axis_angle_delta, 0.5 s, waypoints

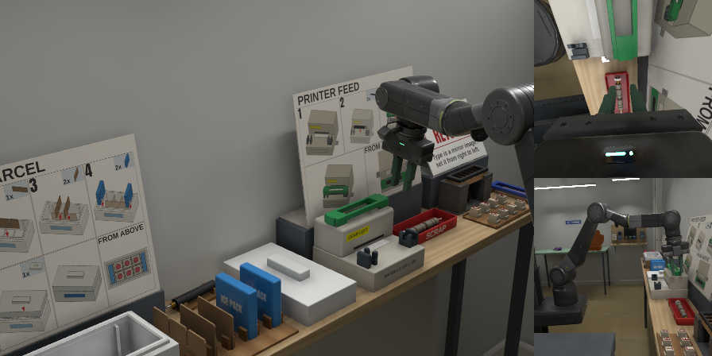R 650 -307 157, 13 -2 -99, 98 -12 13, 25. Camera -147 1123 780, 60 -71 -35, -77 -64 -1

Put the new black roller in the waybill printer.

position: 3.6 19.7 1.4; rotation: -0.09 -0.87 0.49 2.8
